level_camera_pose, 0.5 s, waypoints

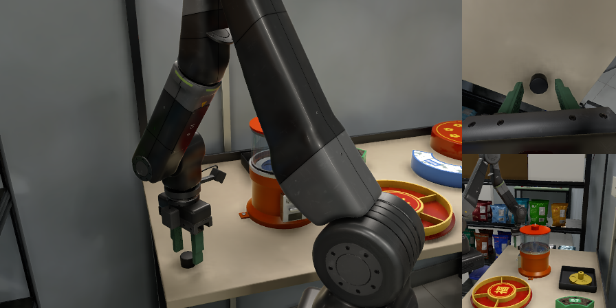R -103 533 778, 0 100 0, 70 0 -71, 52. Camera 1364, -1 38 92, 100 3 0
R474633444500600500570500429052

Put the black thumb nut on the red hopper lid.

R474636444500600500570500429012
